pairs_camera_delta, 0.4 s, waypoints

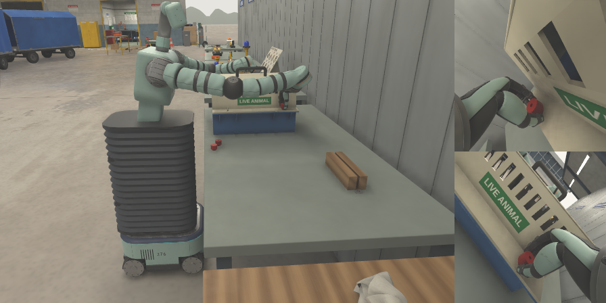R 259 -216 1505, -4 82 57, -24 -56 79, 24, tips 12 19 105, 18 56 106, 3 57 106. L 242 -340 1818, 26 92 30, -94 17 29, 24, tips 12 -19 105, 18 -56 106, 3 -55 106. Base. Camera 507, -2 -93 -37

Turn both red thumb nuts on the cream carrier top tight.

R: position x=-1 y=+1 z=+1 rotation rx=+0.1 ry=+19.8 rz=+8.0 grip=-17 thumb thumb_x=+2 thumb_y=+19 thumb_z=-5 index index_x=-1 index_y=-11 index_z=-3 middle middle_x=+0 middle_y=-4 middle_z=-2 | L: position x=+0 y=+1 z=+1 rotation rx=+1.1 ry=+20.1 rz=+8.6 grip=-18 thumb thumb_x=+1 thumb_y=-15 thumb_z=-3 index index_x=-1 index_y=+11 index_z=-3 middle middle_x=+1 middle_y=+6 middle_z=-2 | base forward=+0 left=+1 turn_left=+0.0
